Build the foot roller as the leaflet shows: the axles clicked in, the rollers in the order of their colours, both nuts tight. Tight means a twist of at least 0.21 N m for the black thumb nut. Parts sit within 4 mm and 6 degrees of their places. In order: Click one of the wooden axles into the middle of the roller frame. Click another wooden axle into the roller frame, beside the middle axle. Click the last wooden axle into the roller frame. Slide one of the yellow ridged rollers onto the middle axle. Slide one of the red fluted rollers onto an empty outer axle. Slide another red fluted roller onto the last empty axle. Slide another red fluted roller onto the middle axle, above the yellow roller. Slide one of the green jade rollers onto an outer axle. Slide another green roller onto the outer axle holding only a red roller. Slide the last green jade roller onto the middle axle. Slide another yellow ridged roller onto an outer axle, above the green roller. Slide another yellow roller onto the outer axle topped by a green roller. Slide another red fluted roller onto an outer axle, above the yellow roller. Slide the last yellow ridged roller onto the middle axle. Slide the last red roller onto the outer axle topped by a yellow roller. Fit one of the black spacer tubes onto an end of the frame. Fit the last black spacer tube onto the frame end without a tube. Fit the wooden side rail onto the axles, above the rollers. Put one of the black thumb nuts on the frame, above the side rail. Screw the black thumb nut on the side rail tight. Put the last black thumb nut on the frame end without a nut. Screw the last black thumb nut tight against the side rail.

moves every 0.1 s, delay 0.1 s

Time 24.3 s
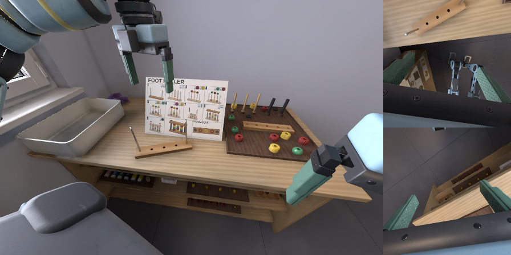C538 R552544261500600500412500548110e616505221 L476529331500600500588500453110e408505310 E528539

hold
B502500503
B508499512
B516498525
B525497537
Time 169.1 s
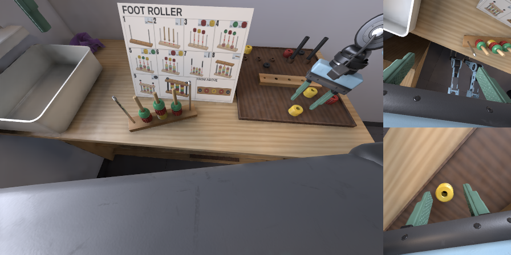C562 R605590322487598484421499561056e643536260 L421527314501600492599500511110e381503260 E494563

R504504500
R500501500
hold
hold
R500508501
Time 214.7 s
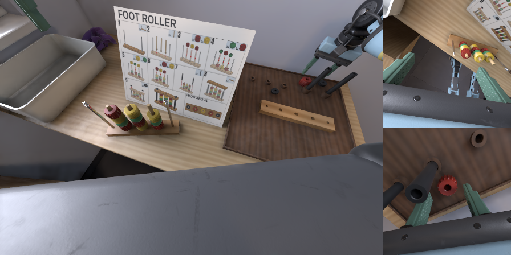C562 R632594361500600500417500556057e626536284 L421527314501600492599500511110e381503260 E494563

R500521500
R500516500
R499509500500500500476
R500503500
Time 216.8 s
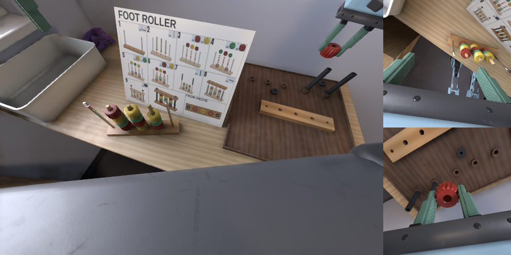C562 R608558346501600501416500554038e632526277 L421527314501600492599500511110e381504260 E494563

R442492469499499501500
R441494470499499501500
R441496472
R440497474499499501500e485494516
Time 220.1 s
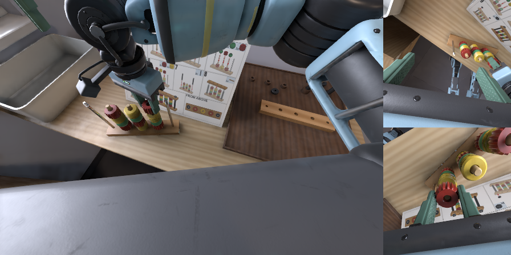C562 R473574305500600500412500548038e550520305 L421527314501600492599500511110e381503260 E494563

R500505500
hold
R501501501
hold
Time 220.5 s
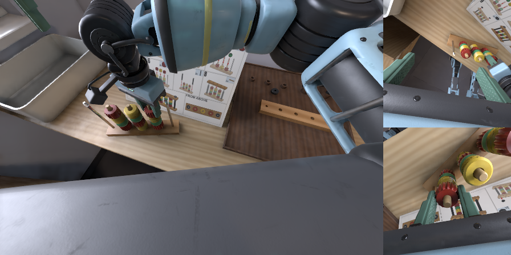C562 R473578305500600500412500548038e550522305 L421527314501600492599500511110e381503260 E494563

R500500500500500500500
hold
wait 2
R500500500500500500510
R500500500500500500509
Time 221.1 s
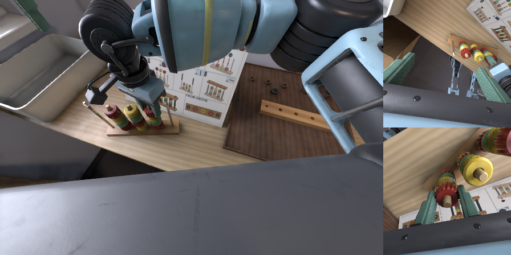C562 R473578305500600500412500548038e550522305 L421527314501600492599500511110e381503260 E494563

hold
hold
hold
R500494500
R500486501
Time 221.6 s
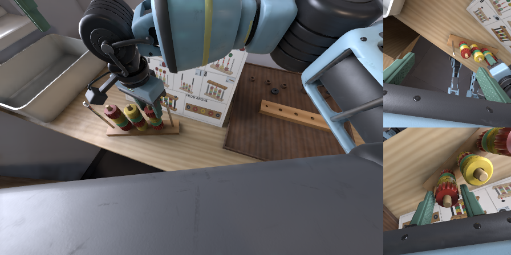C562 R473578305500600501412500548047e550522305 L421527314501600492599500511110e381503260 E494563

R501473501
R503462500
R512462500
R524469500
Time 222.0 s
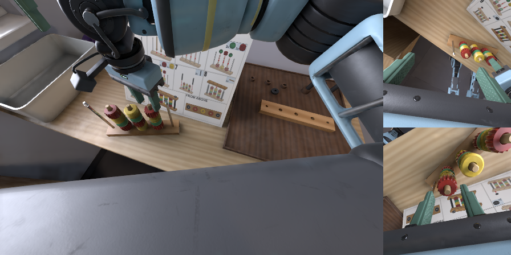C562 R473567305500600500412500548047e551516304 L421527314501600492599500511110e381503260 E494563

R541480501
R556488503500499500500
R564496504e563499499
R565501505499500499492
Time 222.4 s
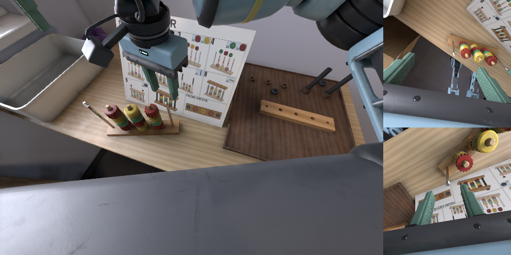C562 R490557306499600501412499547047e567512305 L421527314501600492599500511110e381503260 E494563

R565504506499500499500
R564504508
R565505510500499499500e559509481
R565505512e557508476
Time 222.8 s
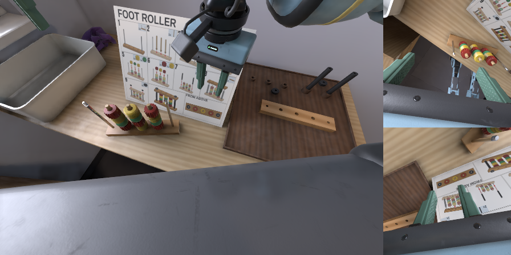C562 R518557309499600500412499547039e594515301 L421526314501600492599500511110e381503260 E494563

R563505513e554509472
R564505514
R563504516500499500500
R562504518
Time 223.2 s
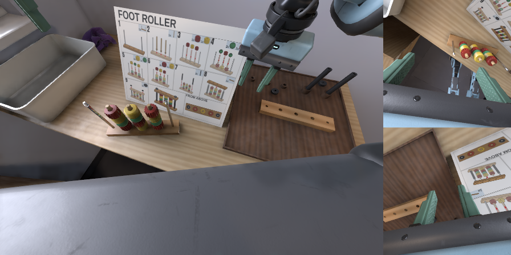C562 R546560315500600500411500547039e618519290 L421527314501600492599500511110e381503260 E494563

R562504520
R561505521e526507471
R561505523e521506475
R560505525e516504478
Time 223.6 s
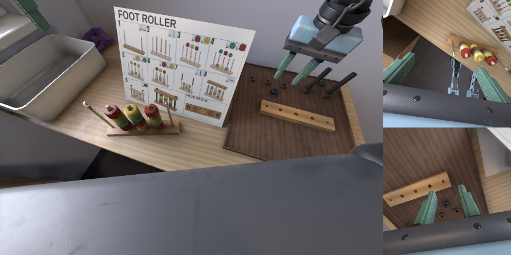C562 R573562323500600500411500546039e633524276 L421527314501600492599500511110e381503260 E494563

R559506526500499500500
R559506528
R558507529
R557508530501500499500
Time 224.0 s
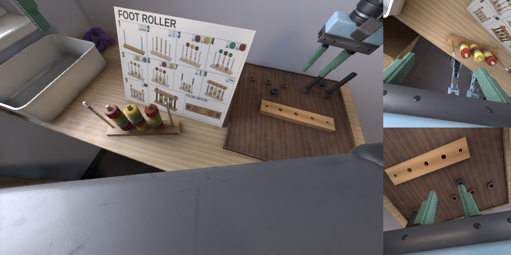C562 R600564334499600499411499545039e638526269 L421527314501600492599500511110e381503260 E494563

R553509531
R548510529
R535510523501499499500
R520509515
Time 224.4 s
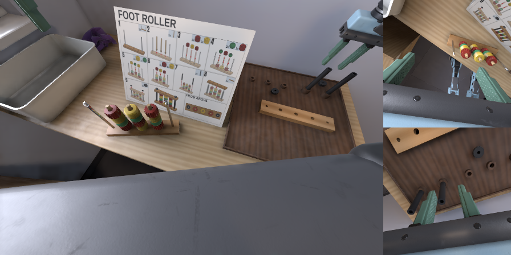C562 R623568346499600499411500545039e637528271 L421527314501600492599500511110e381503260 E494563

R509506507
R502502503
hold
hold
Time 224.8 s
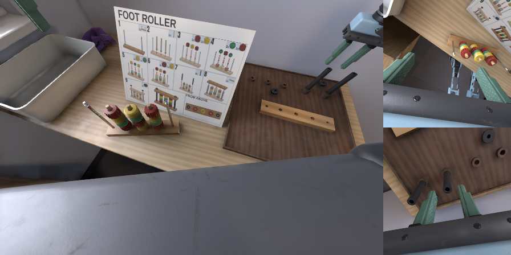C562 R629571349500600500410500544039e635529273 L421527314501600492599500511110e381503260 E494563

hold
hold
hold
R499500501
hold
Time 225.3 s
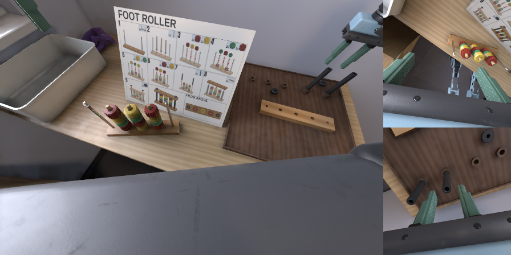C562 R629571350500600500410500544039e635528274 L421527314501600492599500511110e381503260 E494563

hold
hold
R501511500
R502522499e503504496
R502530499
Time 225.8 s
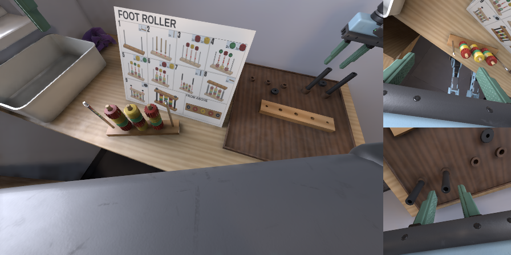C562 R629572350500600500410500544039e635529274 L421527314501600492599500511110e381503260 E494563

R501530500
R500523500
R500513500500500500472
R500505500
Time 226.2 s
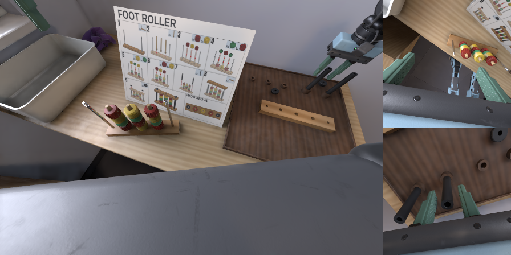C562 R629584350500600500410500544039e636532273 L421527314501600492599500511110e381503260 E494563

hold
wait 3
R500500500500500500493
R500499500500500500504
R500492500
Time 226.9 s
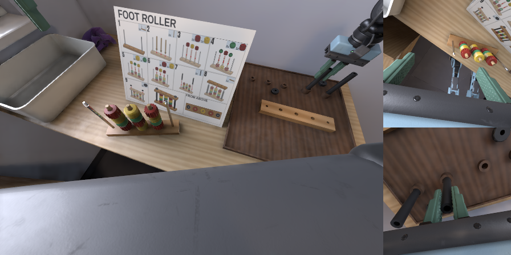C562 R629585350500600500410500544017e636532273 L421527314501600492599500511110e381503260 E494563

R500483500
R498472498
R493464495
R480461487
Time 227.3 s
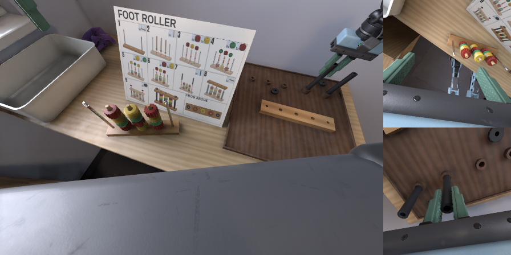C562 R629579349500600500410500544017e636530273 L421527314501600492599500511110e381503260 E494563

R467464479
R456469472499501500500
R449474470e503491492
R446479469
